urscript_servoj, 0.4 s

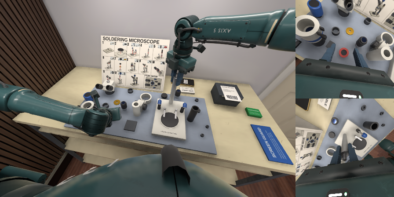R joints 109 11 -111 71 -66 81 -79, 532 -39 1033, 0 0 -100, -72 -69 0, 22. L joints 83 56 -115 140 -160 91 -65, 397 240 917, 67 24 -71, 34 -94 0, 56. Torso joints 413. Base. Head 10 46. Camera 109 14 1342, 69 12 -72, 17 -99 0
servoj([1.9059, 0.1900, -1.9457, 1.2356, -1.1579, 1.4059, -1.3874]) # right
rq_move(205) # right
servoj([1.4489, 0.9780, -2.0150, 2.4464, -2.7840, 1.5886, -1.1423]) # left
rq_move(124) # left
set_torso([0.413])
set_base([0.000, 0.000, 0.0000])
set_head([0.1729, 0.8019])

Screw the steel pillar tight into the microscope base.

servoj([1.9165, 0.1852, -1.9637, 1.2353, -1.1410, 1.3966, -1.1604]) # right
rq_move(219) # right
set_head([0.1706, 0.8012])
